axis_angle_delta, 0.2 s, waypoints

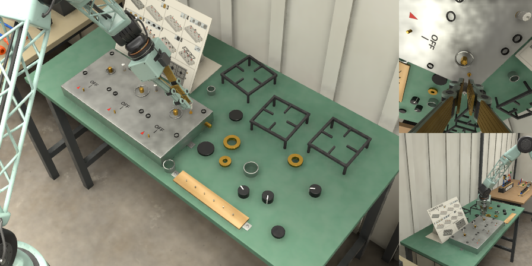R 829 104 119, 21 -47 -86, 92 40 1, 10. Camera 21 -810 1435, 43 46 -78, 67 -74 -6

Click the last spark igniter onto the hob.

position: 0.5 0.9 -2.0; rotation: -0.98 -0.20 -0.05 3.8; gripper: 0.0
